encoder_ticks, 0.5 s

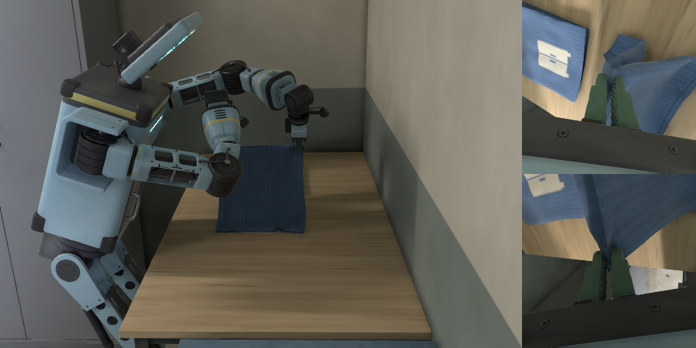R joints 90 -10 -66 102 68 -93 101, 319 198 257, 0 46 -89, 1 -89 -46, 8. L joints 126 18 -107 73 91 -104 -130, 576 200 259, 0 46 -89, -1 -89 -46, 7. Torso joints 456. Base. Camera 529 -1630 831, -4 94 -34, 100 3 -3
3076,1934,1300,3207,2822,989,3197,8,3480,2250,827,2874,3081,863,569,7,456,0,0,2048

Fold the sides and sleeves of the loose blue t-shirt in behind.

3097,1892,1331,3165,2816,1017,3191,7,3555,2252,747,2879,3115,859,534,5,456,0,0,2048
